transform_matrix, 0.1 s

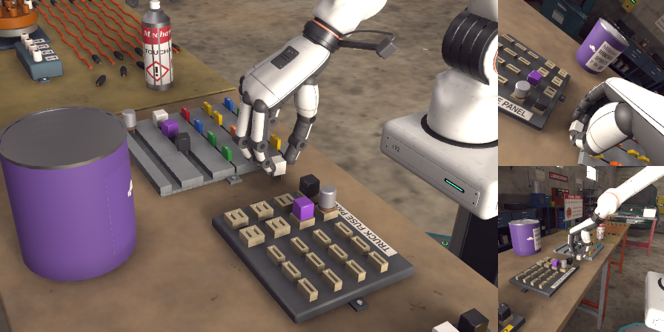R 519 11 24, -2 -1 -100, 100 -8 -1, 22, tips 22 45 177, 34 88 178, 9 88 178, -15 57 94, -30 56 84. Base. Camera 1001 733 532, -43 -74 -52, -87 50 2
matrix: 0.080 0.997 -0.016 0.519 0.997 -0.081 -0.012 0.011 -0.013 -0.015 -1.000 0.024; gripper: 0.022; thumb: 0.022 0.045 0.177; index: 0.034 0.088 0.178; middle: 0.009 0.088 0.178; ring: -0.015 0.057 0.094; little: -0.030 0.056 0.084
base: 0.000 0.000 0.000

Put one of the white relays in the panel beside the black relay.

matrix: 0.081 0.997 -0.015 0.518 0.997 -0.081 -0.012 0.011 -0.013 -0.014 -1.000 0.024; gripper: 0.005; thumb: 0.022 0.047 0.177; index: 0.034 0.085 0.178; middle: 0.009 0.085 0.178; little: -0.030 0.056 0.083
